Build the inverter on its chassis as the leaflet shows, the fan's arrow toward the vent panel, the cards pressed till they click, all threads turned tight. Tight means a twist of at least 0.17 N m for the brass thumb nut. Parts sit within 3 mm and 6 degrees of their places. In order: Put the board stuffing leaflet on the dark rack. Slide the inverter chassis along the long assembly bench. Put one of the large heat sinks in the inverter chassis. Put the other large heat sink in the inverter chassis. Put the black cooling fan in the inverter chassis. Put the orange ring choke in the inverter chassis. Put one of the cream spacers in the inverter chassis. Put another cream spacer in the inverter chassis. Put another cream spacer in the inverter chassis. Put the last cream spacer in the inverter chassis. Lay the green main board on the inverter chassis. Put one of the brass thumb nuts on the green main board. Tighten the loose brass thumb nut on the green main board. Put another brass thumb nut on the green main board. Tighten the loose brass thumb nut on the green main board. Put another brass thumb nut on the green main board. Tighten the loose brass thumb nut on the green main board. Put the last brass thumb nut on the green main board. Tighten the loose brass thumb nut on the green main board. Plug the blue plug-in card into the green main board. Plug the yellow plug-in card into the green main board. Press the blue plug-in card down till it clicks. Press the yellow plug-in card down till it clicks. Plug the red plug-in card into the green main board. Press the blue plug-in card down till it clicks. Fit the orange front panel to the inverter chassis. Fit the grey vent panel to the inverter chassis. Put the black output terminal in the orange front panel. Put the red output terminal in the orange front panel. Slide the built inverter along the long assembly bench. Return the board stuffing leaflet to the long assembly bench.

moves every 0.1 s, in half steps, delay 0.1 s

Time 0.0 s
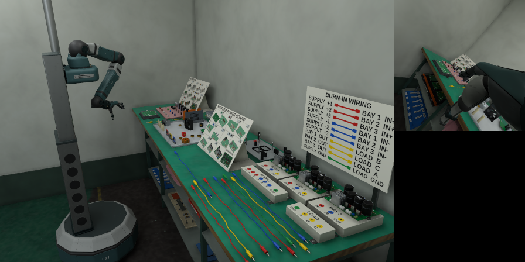C519 R346641772519588544543452577096t515488623i521606624m504606625e355545781

hold
R509488493500506504500
R523470481499518510500
R546448471499530516500
R564430466499540522500
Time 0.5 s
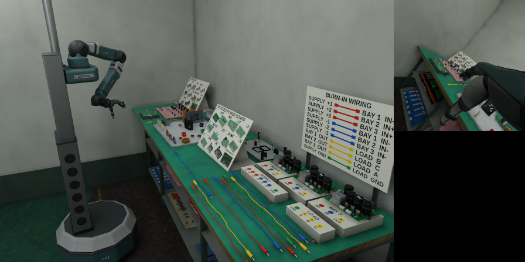C519 R351636769518589541555456571096t515488623i521606624m504606625e363539778

R582426479501544522500
R596432502501540520500
R605438515501536518500
R607440515501534518500
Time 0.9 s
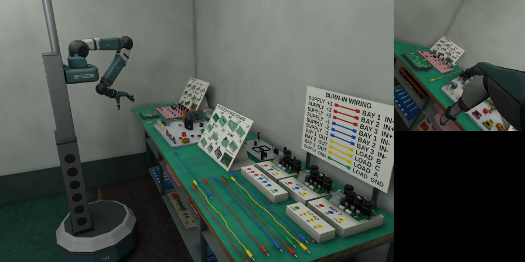C519 R367623767515592537577465554096t515488623i521606624m504606625e375519770

R608440505503534516500
R609438493503534516500
R604436479505536516500
R599434464505538518500
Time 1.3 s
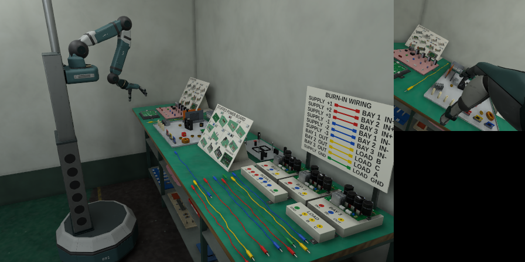C519 R390610768512592536591475532096t515488623i521606624m504606625e380489754

R591432450505540518500
R586428440507540518500
R575428429507540518500
R563426420509542519500
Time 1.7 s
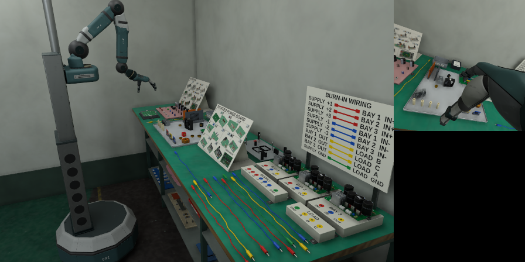C519 R410594756510592538599490500096t515488623i521606624m504606625e372462730

R550424415509542519500
R540422410509542519500
R528420408511542519500
R516418407511544517500
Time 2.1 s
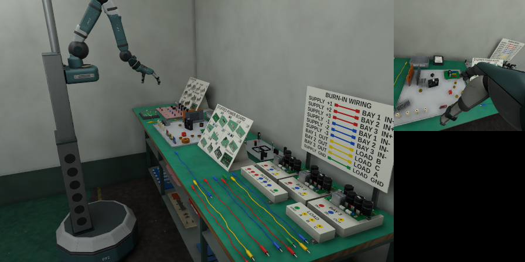C519 R418579741510590542596502472096t515488623i521606624m504606625e360450718

R502416408511544517500
R492414409513544519500
R489420419511540517500
R490428433509534515500
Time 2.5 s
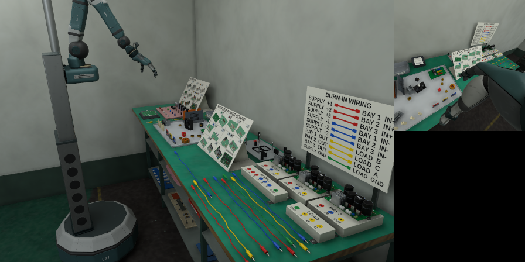C519 R418561723513587547581518445096t515488623i521606624m504606625e337441708

R499446452507526513500
R508464468505518508500
R509480483
R507492492500502502500
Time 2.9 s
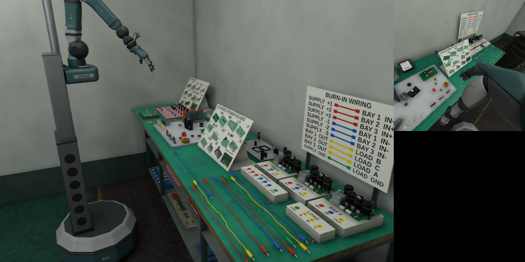C519 R418550714515586549569527433096t515488623i521606624m504606625e323439707

hold
R500502498
hold
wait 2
B500500498
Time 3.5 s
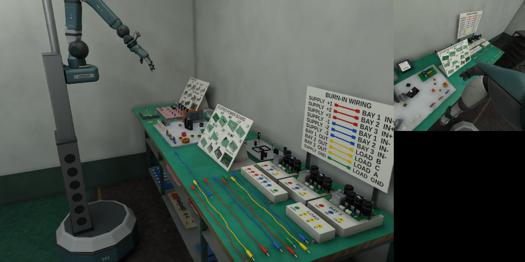C519 R418550713514586549569527433096t515488623i521606624m504606625e324439707

B500500493
B500500486
B500500479
B500500473
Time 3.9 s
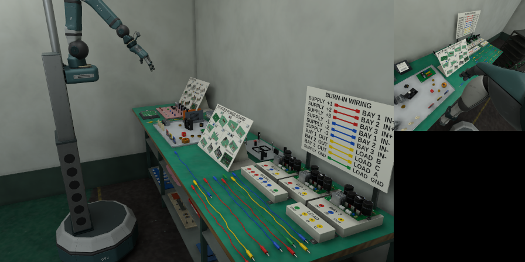C519 R419550709516586549566527430096t515488623i521606624m504606625e324439706

B500500466
B500500460
R500500498 B500500453
B500500448
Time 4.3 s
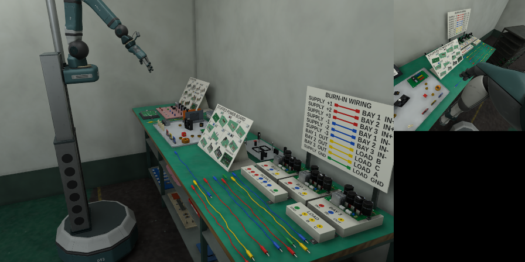C519 R419550696521586546558527423096t515488623i521606624m504606625e325439704

B500500442
B500500438
R500500500500502500500 B500500433
B500500429
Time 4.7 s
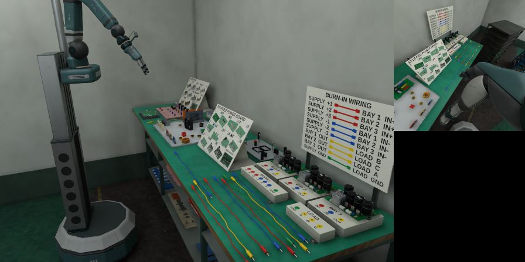C519 R417550676530586542543527414096t515488623i521606624m504606625e325439700

R500500498 B500500424
B500500421
B500500419
B500500417
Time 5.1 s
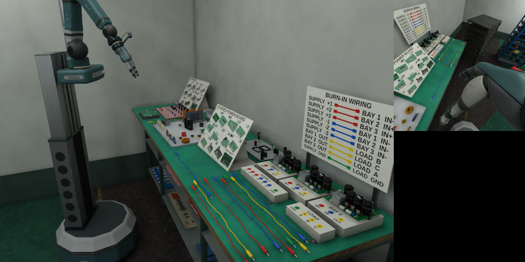C519 R410550654537586535525527407096t515488623i521606624m504606625e325439697

B500500414
B500500413
B500500412
B500500412
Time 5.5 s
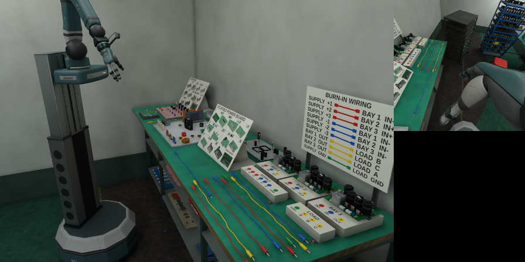C519 R395550629545586525501527404096t515488623i521606624m504606625e323439692

B500500412
B500500414
B500500415
B500500417
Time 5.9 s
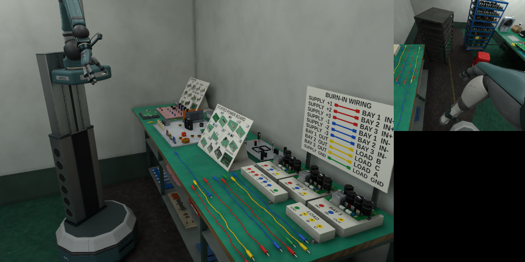C519 R374550609550586512476527407096t515488623i521606624m504606625e321439688

B500500420
B500500423
B500500427
B500500431
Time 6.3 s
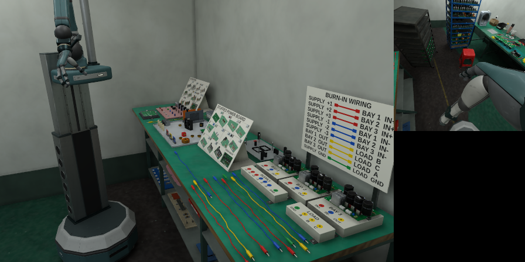C519 R348550594551586499453527416096t515488623i521606624m504606625e317439684

B500500435
B500500440
R500500500500500500500 B500500445
B500500451
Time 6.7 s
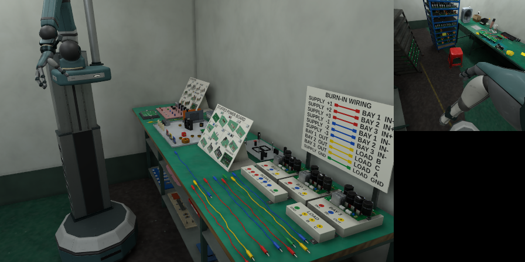C519 R331550589551586491440527425096t515488623i521606624m504606625e314439682

B500500457
B500500464
R500498502 B500500470
B500500476
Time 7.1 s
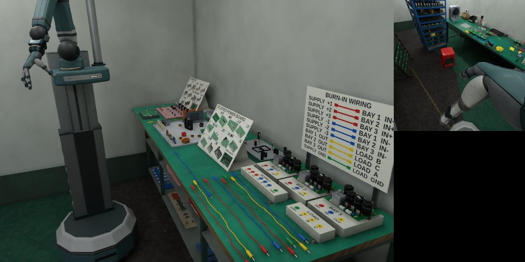C519 R317550586549586485432527432096t515488623i521606624m504606625e312439681

R502500500 B500500483
B500500490
B501500497
B506500503
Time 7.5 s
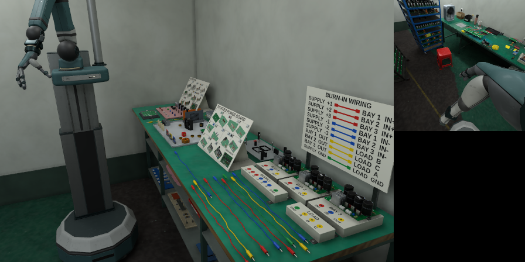C519 R312550586548586483429527435096t515488623i521606624m504606625e311439681

B514500509
B523500514
B531501518
B539501523
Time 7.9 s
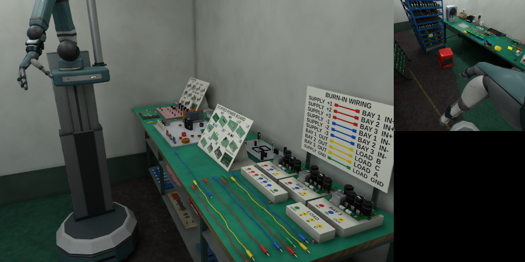C519 R320550579549586484431527433096t515488623i521606624m504606625e315439673

B547501526
R502500500 B554501529
B559502533
B564502536
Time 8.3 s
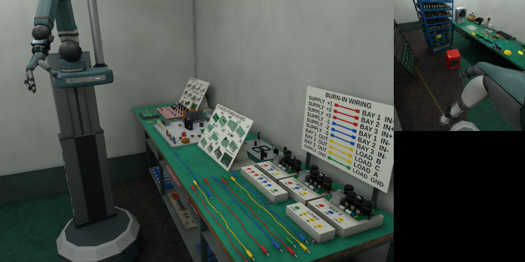C519 R340550561550586489437527427096t515488623i521606624m504606625e327439655

B567502537
B570503539
B572503541
B573503539
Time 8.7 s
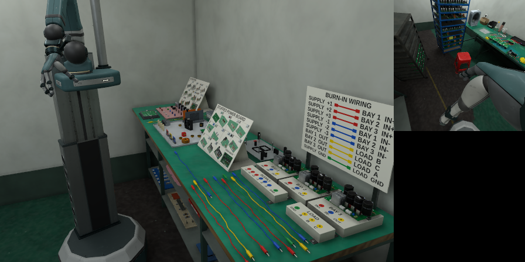C519 R366550542551586494445527421096t515488623i521606624m504606625e340439638

B572503538
B570503539
B567502537
B563502534
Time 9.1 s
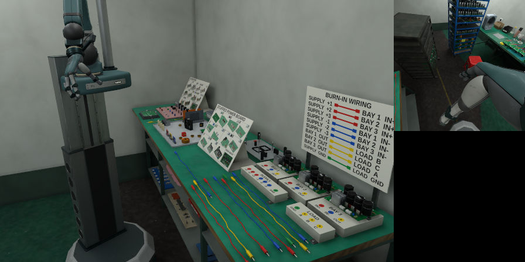C519 R398550524551586500454527415096t515488623i521606624m504606625e362439615

B559502532
B553502529
B546501525
B538501521
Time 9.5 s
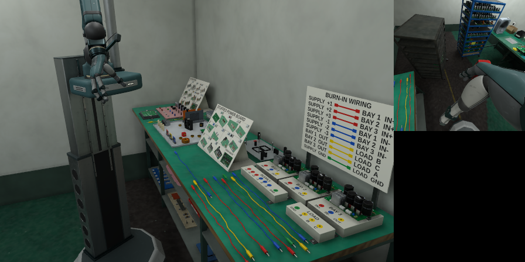C519 R427550510551586505463527411096t515488623i521606624m504606625e385439596

B530501517
B522501512
B513501506
hold
